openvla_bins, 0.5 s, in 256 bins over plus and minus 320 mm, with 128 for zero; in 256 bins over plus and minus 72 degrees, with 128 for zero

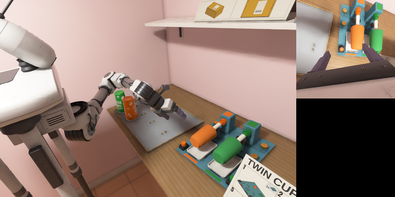R 132 89 823, 67 55 50, 66 -13 -74, 96. Base. Camera 1508, -15 -87 -48

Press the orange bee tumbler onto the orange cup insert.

95 108 165 93 114 140 229 128 128 128
